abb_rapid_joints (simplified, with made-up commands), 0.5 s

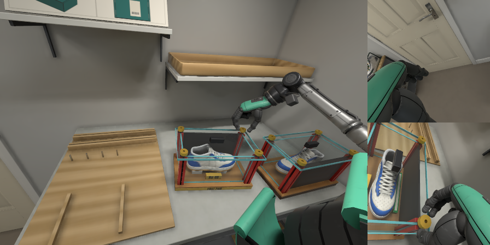R joints 123 113 -98 89 109 -82 -52, 330 -597 180, -1 0 -100, 88 48 -1, 28, tips 16 25 124, 24 68 125, 6 68 125, -10 40 64, -22 39 57. L joints 93 73 -32 96 80 -108 15, 443 427 421, 0 1 -100, -100 0 0, 96, tips 15 12 123, 21 -106 124, 4 -106 125, -13 -107 122, -28 -104 102. Torso joints 239. Base. Head -42 26. Camera 127 -61 493, 61 -60 -52, -66 -75 9
T_ROB_R: MoveAbsJ [122.5,112.9,-97.9,88.9,108.9,-82.4,-51.5], v10, fine, tool0;
T_ROB_R: g_MoveTo 28.2;
T_ROB_R: Set_thumb [15.5,24.8,124.4];
T_ROB_R: Set_index [23.8,67.8,125.0];
T_ROB_R: Set_middle [6.4,68.0,125.0];
T_ROB_R: Set_ring [-9.9,39.9,64.5];
T_ROB_R: Set_little [-21.6,39.1,56.8];
T_ROB_L: MoveAbsJ [92.7,73.4,-32.5,96.0,80.0,-107.8,15.2], v10, fine, tool0;
T_ROB_L: g_MoveTo 96.0;
T_ROB_L: Set_thumb [15.1,12.0,123.1];
T_ROB_L: Set_index [21.1,-105.7,124.2];
T_ROB_L: Set_middle [4.0,-106.2,125.3];
T_ROB_L: Set_ring [-12.5,-106.9,121.5];
T_ROB_L: Set_little [-28.1,-104.4,102.2];
Set_torso [238.8];
Set_base [0.0,0.0,0.0];
Set_head [-41.7,25.9];

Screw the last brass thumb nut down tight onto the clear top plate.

T_ROB_R: MoveAbsJ [119.6,96.5,-102.0,67.0,120.7,-104.4,-95.1], v200, fine, tool0;
T_ROB_R: g_MoveTo 27.2;
T_ROB_R: Set_thumb [15.6,25.3,124.4];
T_ROB_R: Set_index [23.8,67.3,125.0];
T_ROB_R: Set_middle [6.4,67.9,125.0];
T_ROB_R: Set_ring [-10.0,40.0,65.2];
T_ROB_R: Set_little [-21.5,39.3,58.7];
T_ROB_L: MoveAbsJ [92.7,73.5,-32.4,96.2,80.2,-107.9,15.3], v10, fine, tool0;
Set_base [0.0,-0.1,0.0];
